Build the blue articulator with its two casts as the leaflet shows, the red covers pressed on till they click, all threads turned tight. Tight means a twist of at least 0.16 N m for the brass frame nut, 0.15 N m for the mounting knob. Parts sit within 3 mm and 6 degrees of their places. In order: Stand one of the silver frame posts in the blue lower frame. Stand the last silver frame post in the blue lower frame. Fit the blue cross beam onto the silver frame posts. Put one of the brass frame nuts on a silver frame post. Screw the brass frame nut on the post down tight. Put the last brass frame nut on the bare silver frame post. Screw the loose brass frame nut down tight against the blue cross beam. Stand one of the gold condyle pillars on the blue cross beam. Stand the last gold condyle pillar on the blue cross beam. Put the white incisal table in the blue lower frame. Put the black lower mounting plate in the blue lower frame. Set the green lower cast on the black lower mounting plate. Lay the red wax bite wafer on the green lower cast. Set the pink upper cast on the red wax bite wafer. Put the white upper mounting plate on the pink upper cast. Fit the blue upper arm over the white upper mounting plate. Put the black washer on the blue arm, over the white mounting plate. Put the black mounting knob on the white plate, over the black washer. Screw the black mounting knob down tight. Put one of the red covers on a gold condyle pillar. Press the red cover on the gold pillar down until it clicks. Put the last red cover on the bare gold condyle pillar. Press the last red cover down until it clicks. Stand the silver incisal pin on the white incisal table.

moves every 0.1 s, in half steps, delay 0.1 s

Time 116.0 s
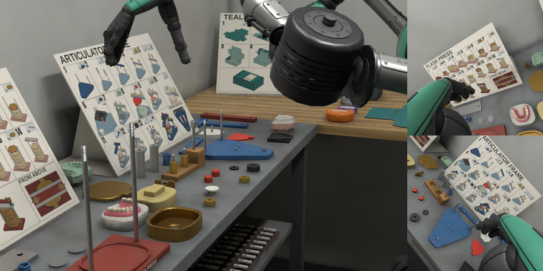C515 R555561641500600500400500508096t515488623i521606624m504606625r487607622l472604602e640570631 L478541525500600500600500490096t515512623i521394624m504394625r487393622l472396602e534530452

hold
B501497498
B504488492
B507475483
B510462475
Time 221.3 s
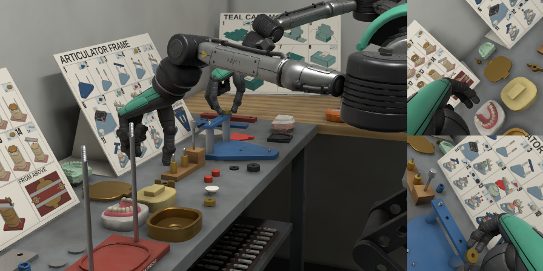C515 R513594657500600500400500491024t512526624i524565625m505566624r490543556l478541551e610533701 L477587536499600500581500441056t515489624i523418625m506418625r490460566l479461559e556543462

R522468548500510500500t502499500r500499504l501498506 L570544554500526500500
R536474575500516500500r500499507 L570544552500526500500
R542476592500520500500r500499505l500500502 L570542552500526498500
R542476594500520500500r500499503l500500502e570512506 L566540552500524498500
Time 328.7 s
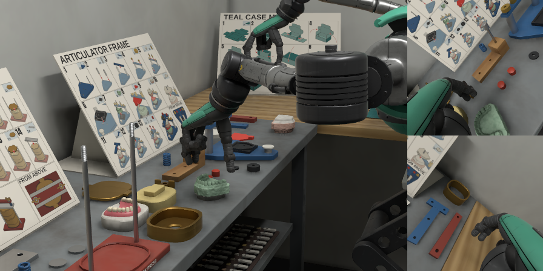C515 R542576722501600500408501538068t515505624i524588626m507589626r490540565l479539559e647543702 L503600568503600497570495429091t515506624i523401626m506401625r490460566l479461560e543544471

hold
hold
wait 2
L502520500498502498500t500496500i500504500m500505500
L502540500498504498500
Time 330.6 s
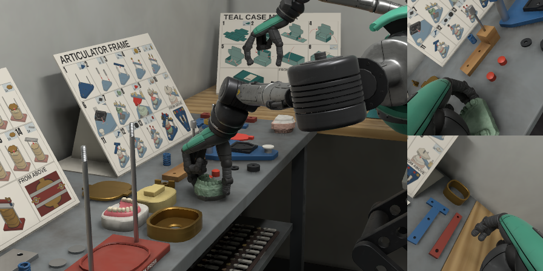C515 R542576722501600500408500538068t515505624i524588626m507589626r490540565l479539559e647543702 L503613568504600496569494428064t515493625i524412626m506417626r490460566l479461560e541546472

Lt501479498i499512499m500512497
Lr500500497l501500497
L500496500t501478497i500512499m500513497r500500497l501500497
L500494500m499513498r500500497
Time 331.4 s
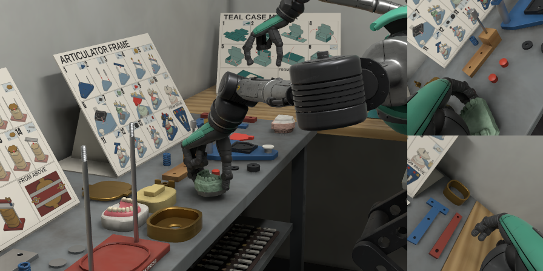C515 R542576722501600500408501538068t515505624i524588626m507589626r490540565l479539559e647543702 L503608568504600496569494428060t515492624i524415625m506419625r491460559l479461553e542545471

L505432510500492500500e494478505
L506434523500482500500
L509456535500472500500
L512484545500466498500r499499499l500499499
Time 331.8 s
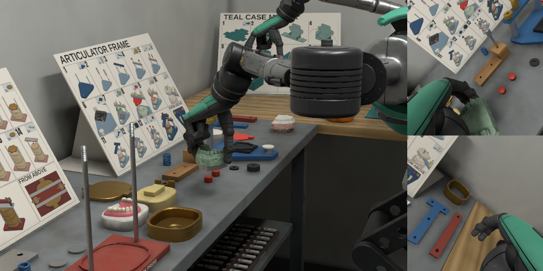C515 R542576722501600500408501538068t515505624i524588625m507589626r490540565l479539559e647543702 L504596571504600497575495434060t515492624i524416625m506419625r491459557l479460552e540542472

L512498549500462500500
L512500549500460500500
L514498549500460500500r500498499l500499500
L514498549500462500500e453470582
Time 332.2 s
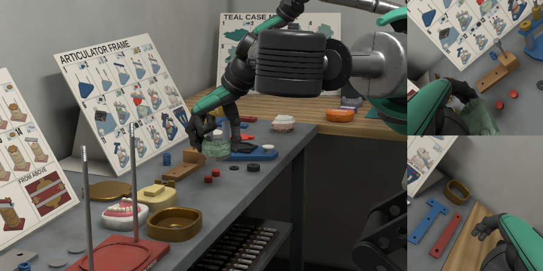C515 R542576722501600500408501538068t515505624i524588625m507589626r490540565l479539559e647543702 L506596583506600498592494460060t515492624i524416625m506419625r490458556l478459551e527536488

L514500549500462500500e457476583
L514500549500460500500e462478589
L516500550500460500500
L514498549500462500500
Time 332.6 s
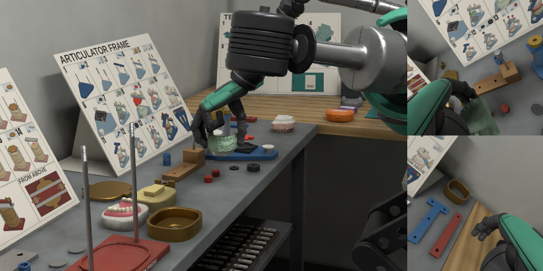C515 R542576722501600500408501538068t515505624i524588626m507589626r490540565l479539559e647544702 L509596592506600500599494484060t515492624i524416625m506419625r490457556l478458551e521533501

L516502548500462500500
L514500549500460500500
L514500549500460500500
L514500549500462500500
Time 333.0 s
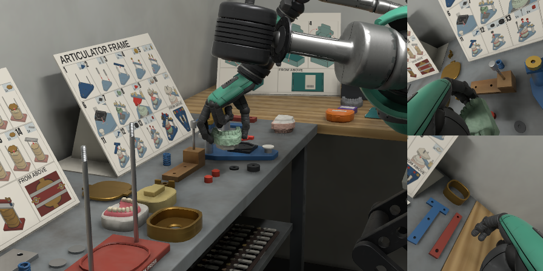C515 R542576722501600500408501538068t515505624i524588626m507589626r490540565l479539559e647543702 L512596603506600501599494516060t515492624i524416625m506419625r490457556l478458551e515532524

L514498547500462500500e501500582
L514500547500462500500e509488583
L514500549500462500500e515482582
L514498549500462500500e519490582
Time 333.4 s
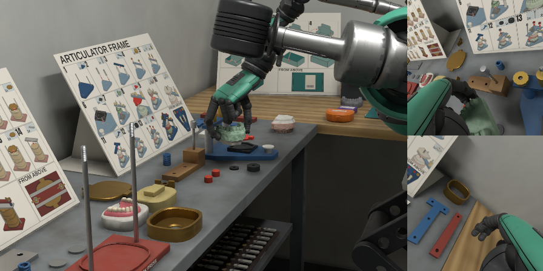C515 R542576722501600500408501538068t515505624i524588626m507589626r490540565l479539559e647543702 L514596614505600503590494542060t515492624i524416625m506419625r490457556l478458551e517530542

L514498547500460500500e518504574
L514500547500460500500e520510570
L514500547500462500500e528496571
L514500547500462500500e532496569
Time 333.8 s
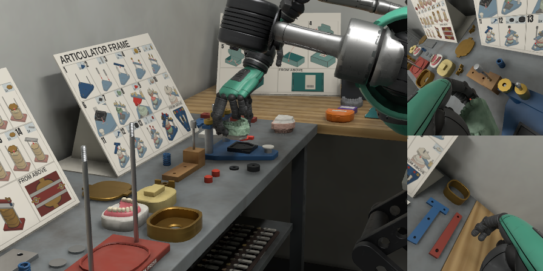C515 R542576722501600500408501538068t515505624i524588626m507589626r490540565l479539559e647544702 L517597624504600504575495566060t515492624i524416625m506419625r490457556l478458551e521530557

L514500549500462500500e531514565
L514502549500462500500e527540560
L512508547502462500500t500477498e527550558
L510516543502464500500
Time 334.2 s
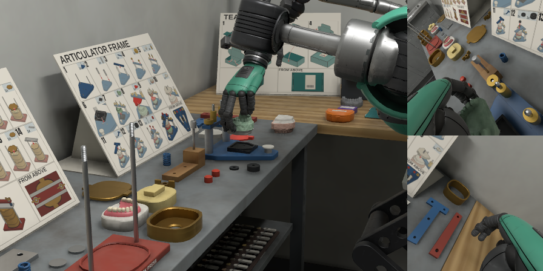C515 R542576723501600500408501538068t515505624i524588626m507589626r490540565l479539559e647543702 L520597634503600505553495584060t515492624i524416625m506419625r490457556l478458551e527537570

L509524531500474500500
L508530519500484500500
L503520508
hold
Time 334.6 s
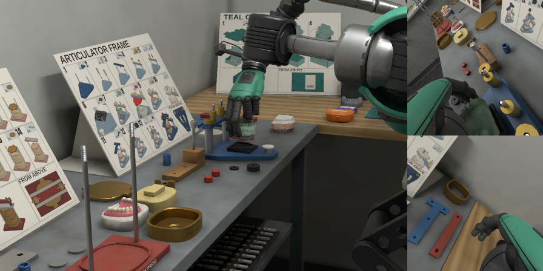C515 R542576723501600500408501538068t515505624i524588626m507589626r490540565l479539559e647543702 L521603639502600505541495591060t514492624i524416625m506419625r490457556l478458551e532542577

hold
hold
hold
hold
L500498500500498500500
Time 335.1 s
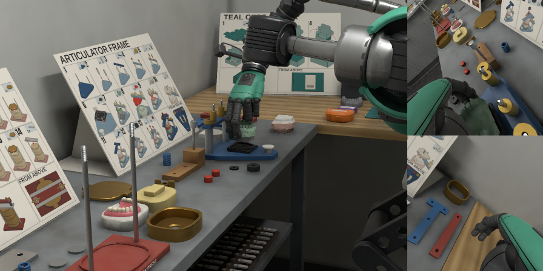C515 R542576723501600500408501538068t515505624i524588626m507589626r490540565l479539559e647543702 L521603639502600505541494591060t514492624i524416625m506419625r490457556l478458551e532542577

hold
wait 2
L500502498500500498500
L498506498500498498500
L496508498500496496500
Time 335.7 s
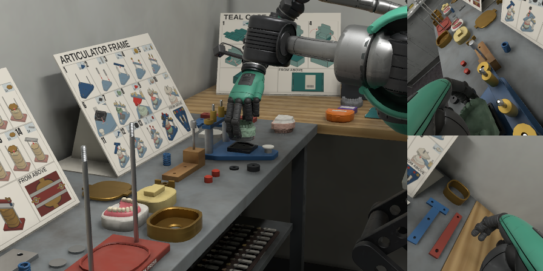C515 R542576723501600500408500538068t515505624i524588626m507589626r490540565l479539559e647543702 L521603639503600505540494591060t514492624i524416625m506419625r490457556l478458551e532542577

L496508498502496496500
L498510498
L500510498
L500508498
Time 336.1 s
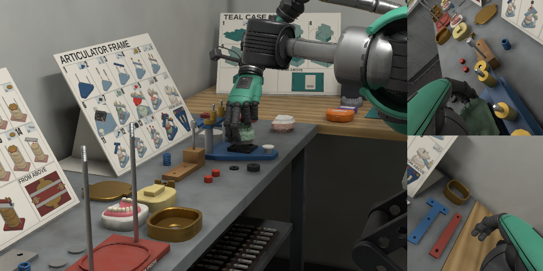C515 R542576723501600500408501538068t515505624i524588625m507589626r490540565l479539559e647543702 L520605639505600506538492592060t514492624i524416625m506419625r490457556l478458551e531544576

L500506500e500510502
L500504500e498516498
L502504500e500516502
L500504498t502477497i499511499
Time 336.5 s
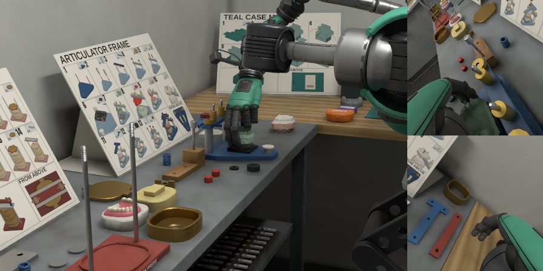C515 R542576723501600500408501538068t515505624i524588626m507589626r490540565l479539559e647543702 L520607639504600506538492592060t514492624i524416625m506419625r490457556l478458551e531547576

hold
L500502500
hold
hold
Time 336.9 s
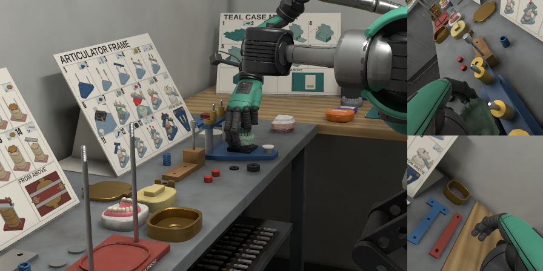C515 R542576722501600500408500538068t515505624i524588626m507589626r490540565l479539559e647543702 L520608639504600506538493592060t515492624i524416625m506419625r490457556l478458551e531547576

hold
R500498500500514502500 Lt501488500i500505500m500506499
R500498500500528502500 Lt500500501i500500501m500501500
R500500498500544500500 Lt500501500i500499500m500499500
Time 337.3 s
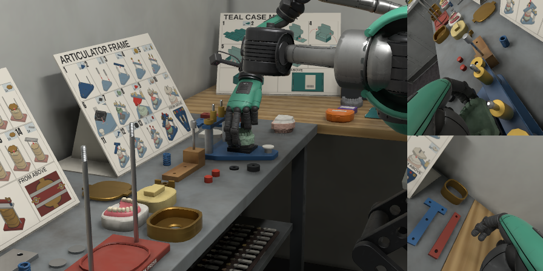C515 R542576723500600500412500547068t515505624i524588626m507589626r490540565l479539559e647543702 L520608639504600506538493592061t515493625i524415625m506419625r490457556l478458551e531547576

R498500498500554500500 Lt500501500i500499500m500498500
R498498500500560500500 Lt500502500i500498500m500498500
R500498500500560500500 L500496498t500502500i500497500m500498500
R500498498500562500500e463474505 L500478498500502500500t500505500i500494500m500492500r500502504l501502502e496498498
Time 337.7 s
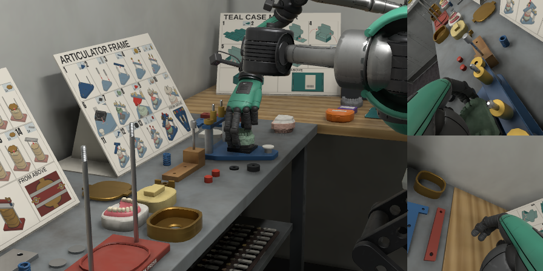C515 R542576723500600500438500578068t515505624i524588625m507589626r490540565l479539559e642541703 L520607639504600506538493592066t515495625i524412626m506416625r490457556l478458551e531547576

R500500498500562500500 L497458494500506500500t500503500i500497500m500493500r500501503l501502503e493472491
R500496500502562500500 L486446479498522502500r500502507l501502506
R500500498500562500500 L473440464498538502500t500499500r500500504
R498498498500562500500 L468440455498548502500r500500504l500501503e463446437
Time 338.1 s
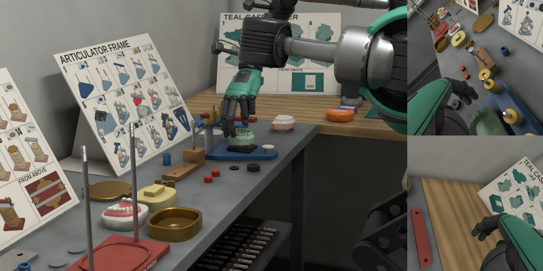C515 R543576723500600500478500598068t515505624i524588625m507589626r490540565l479539559e633536704 L518597635504600505552494585074t515498625i524409626m506409625r490459562l479461556e527540571

R498498498500562500500 L464442455500552502500r500500502l500500502e470430431
R500500498500560500500 L464448453498554502500r500500502l500500502e480416426
R500500500500558500500 L464454451498554502500e483428420
R500500500500550498500 L464462447498556502500r500501501e479454410
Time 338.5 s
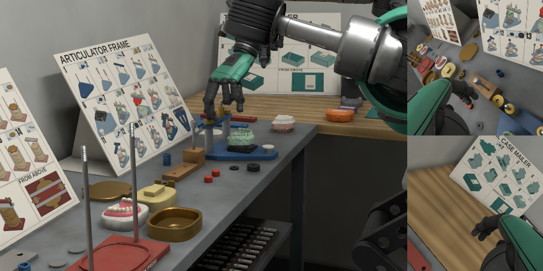C515 R542576722500600500522500598068t515505624i524588626m507589626r490540565l479539559e622531703 L510587625504600502580495560073t515497625i524409626m506409625r490458564l479461559e522525555

R498498498500538498500 L460468446500558502500r500501501l500500501e480470402
R498496498500520500500 L458472446500560504500
R502500498500508500500 L461478444500560504500r500501501
L463480445500560504500
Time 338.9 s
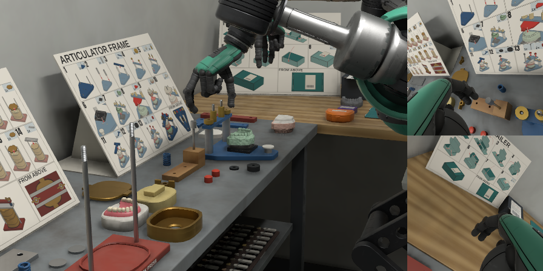C515 R542576722500600500539500592068t515505624i524588626m507589626r490540565l479539559e617530702 L502581613503600500598497521073t515497625i524409626m506409625r490460565l478461560e519520534

L460480446500560504500
L461480444500560502500
L460480446502556502500
L468484455502548502500
